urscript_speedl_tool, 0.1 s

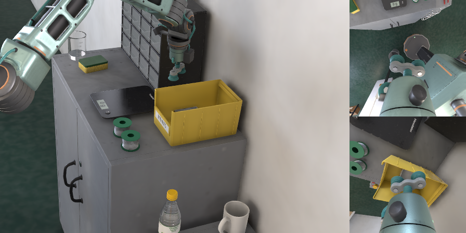R 64 799 1536, 3 100 9, 47 -9 88, 40. L -392 527 1471, 9 99 -6, -4 -5 -100, 40. Camera 1868, 4 53 85, 100 -7 0

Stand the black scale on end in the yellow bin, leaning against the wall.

speedl(in_tool([0.096, -0.008, 0.033, 0.09, -0.03, 0.78]), a=5) # right
rq_move(0) # right
speedl(in_tool([0.000, 0.000, 0.000, 0.00, 0.00, 0.00]), a=5) # left
rq_move(0) # left
